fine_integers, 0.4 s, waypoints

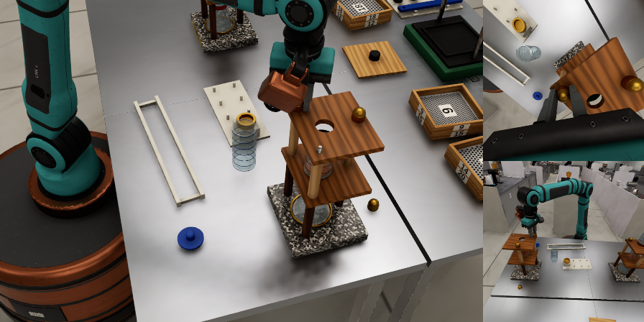R 401 -592 312, 0 0 -100, 68 -73 0, 24. Base. Camera -143 -1150 1008, 39 54 -75, 81 -59 0
40149,-59165,31180,29234,11472,7,2370,0,0,0

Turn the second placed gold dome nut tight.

40170,-59131,31159,31374,1056,-9,1149,0,-11,1
